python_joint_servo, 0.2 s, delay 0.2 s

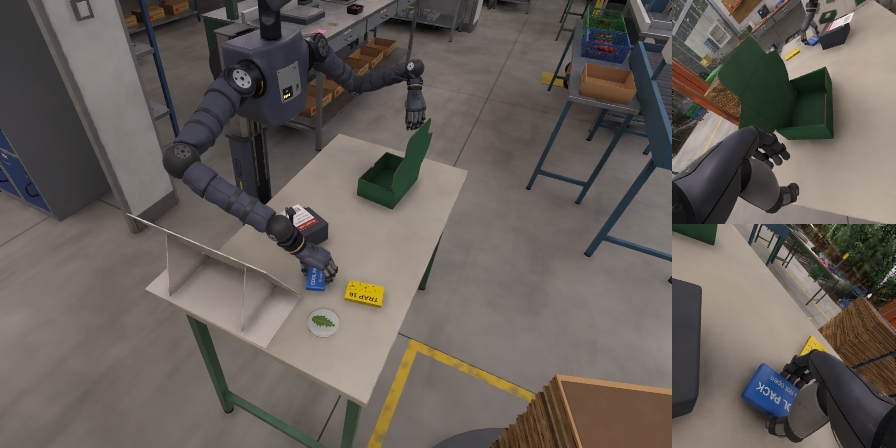R joints 44 74 -70 86 98 -30 -29, 514 -434 818, 0 0 -100, 88 47 0, 53, tips 15 12 124, 21 81 125, 4 80 125, -13 80 122, -27 77 109. L joints 16 48 6 105 79 -93 -41, 469 351 964, 0 0 -100, -55 84 0, 34, tips 15 -22 124, 21 -71 125, 4 -71 125, -13 -72 122, -28 -74 109. Torso joints 720. Base. Camera 912 -1082 1721, -35 65 -68, 86 50 4
right.servo_j([0.770, 1.292, -1.221, 1.504, 1.711, -0.526, -0.509])
right.gripper.move(0.053)
right.move_thumb(0.015, 0.012, 0.124)
right.move_index(0.021, 0.081, 0.125)
right.move_middle(0.004, 0.080, 0.125)
right.move_ring(-0.013, 0.080, 0.122)
right.move_little(-0.027, 0.077, 0.109)
left.servo_j([0.282, 0.833, 0.099, 1.830, 1.371, -1.628, -0.708])
left.gripper.move(0.034)
left.move_thumb(0.015, -0.022, 0.124)
left.move_index(0.021, -0.071, 0.125)
left.move_middle(0.004, -0.071, 0.125)
left.move_ring(-0.013, -0.072, 0.122)
left.move_little(-0.028, -0.074, 0.109)
torso.move(0.720)
base.move(0.000, 0.000, 0.000)

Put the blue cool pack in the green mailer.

right.servo_j([0.859, 1.385, -1.159, 1.633, 1.665, -0.670, -0.388])
right.gripper.move(0.039)
right.move_thumb(0.015, 0.026, 0.123)
right.move_index(0.021, 0.072, 0.125)
right.move_middle(0.004, 0.075, 0.125)
right.move_ring(-0.013, 0.078, 0.122)
left.servo_j([0.282, 0.833, 0.099, 1.828, 1.371, -1.627, -0.709])
left.move_index(0.021, -0.072, 0.126)
left.move_ring(-0.013, -0.071, 0.121)
